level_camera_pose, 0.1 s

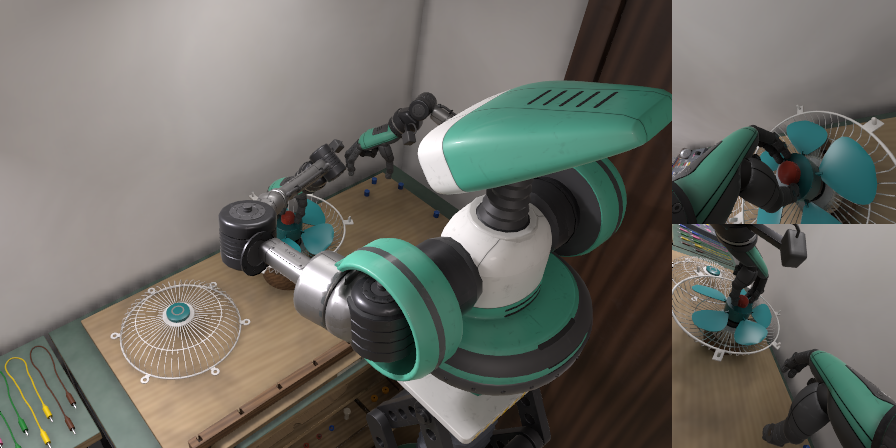R 120 925 1236, -1 100 -1, -98 -1 19, 76, tips 15 1 124, 24 92 125, 6 92 125, -10 40 66, -21 39 60. L -79 956 1096, 0 100 0, 93 0 -37, 36, tips 15 -21 125, 24 -72 125, 6 -73 126, -10 -40 66, -21 -39 59. Base. Camera 1159, 2 67 75, 100 -4 0
R530731559499600499402499519076t500500500i500500500m500500500r500500500l500500500 L480739524500600500593500463036t500500500i500500500m500500500r500500500l500500500 B500500500

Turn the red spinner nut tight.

R530731559499600499402499519077t500499500l500500499 L480739524500600500600500509036l500500499
